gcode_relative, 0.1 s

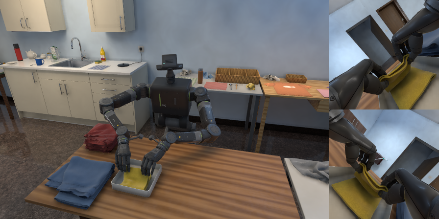R 724 -62 76, 50 23 -84, 76 35 55, 0, tips 18 38 124, 23 53 126, 4 51 124, -12 47 122, -27 49 110. L 719 37 76, 52 -18 -84, -79 27 -55, 0, tips 16 -41 123, 21 -57 125, 4 -56 125, -12 -51 122, -28 -53 109. Base. Camera 1534 395 843, -87 -26 -42, -28 96 -2

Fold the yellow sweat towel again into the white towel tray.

T1 G91 G1 X-2.4 Y0.1 Z-2.3
T2 G91 G1 X-2.0 Y-0.7 Z-2.2 A-0.2 B-0.2 C0.2 S0.0
